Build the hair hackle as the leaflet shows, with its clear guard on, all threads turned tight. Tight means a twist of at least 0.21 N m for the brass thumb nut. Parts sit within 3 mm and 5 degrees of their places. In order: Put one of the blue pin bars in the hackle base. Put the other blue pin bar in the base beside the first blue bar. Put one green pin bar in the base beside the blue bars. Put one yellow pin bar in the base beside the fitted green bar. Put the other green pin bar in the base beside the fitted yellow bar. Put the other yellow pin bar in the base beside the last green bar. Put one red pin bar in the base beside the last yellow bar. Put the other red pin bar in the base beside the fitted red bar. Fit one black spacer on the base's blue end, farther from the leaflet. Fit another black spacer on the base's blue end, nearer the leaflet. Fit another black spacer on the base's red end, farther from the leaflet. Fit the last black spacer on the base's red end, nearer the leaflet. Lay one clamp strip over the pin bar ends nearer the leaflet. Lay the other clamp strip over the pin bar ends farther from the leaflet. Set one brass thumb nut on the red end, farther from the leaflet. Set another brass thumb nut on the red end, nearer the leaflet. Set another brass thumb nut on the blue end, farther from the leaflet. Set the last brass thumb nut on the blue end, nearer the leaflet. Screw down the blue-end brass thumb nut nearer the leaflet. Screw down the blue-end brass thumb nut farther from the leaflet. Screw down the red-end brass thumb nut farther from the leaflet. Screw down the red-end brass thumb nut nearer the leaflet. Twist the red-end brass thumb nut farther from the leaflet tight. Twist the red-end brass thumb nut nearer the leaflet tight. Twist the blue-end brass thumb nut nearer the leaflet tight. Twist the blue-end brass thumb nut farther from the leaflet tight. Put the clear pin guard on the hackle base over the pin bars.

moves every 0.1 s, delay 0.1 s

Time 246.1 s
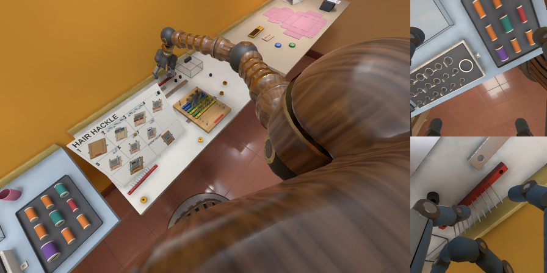C561 R434673466468591526429459558000t500470679i570500679m500474614r430500679e537592384 L319607224500600500544500590196t500610679i610500679m500390679r390500679e363558131

R502514499
R501508499
R501503500
hold
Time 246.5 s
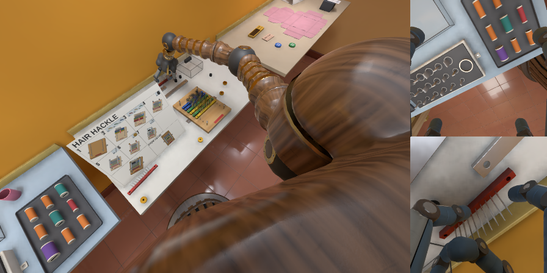C561 R434678466468591526429459558000t500470679i570500679m500474614r430500679e537595383 L319607224500600500544500590196t500610679i610500679m500390679r390500679e363558131

hold
hold
Ri488500501r511500501
hold
Ri488500501r511500501
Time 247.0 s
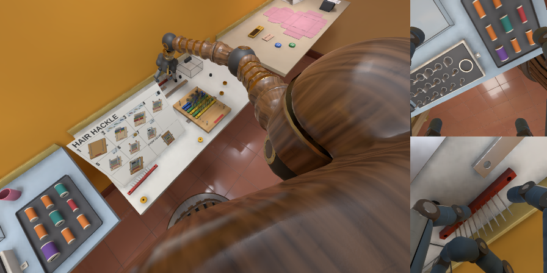C561 R434679466468591526429459558000t500470679i565500680m500474614r435500679e536596383 L319607224500600500544500590196t500610679i610500679m500390679r390500679e363558131

Ri488500500r511500500
Ri487500499r512500500
Ri487500498r512500499
hold
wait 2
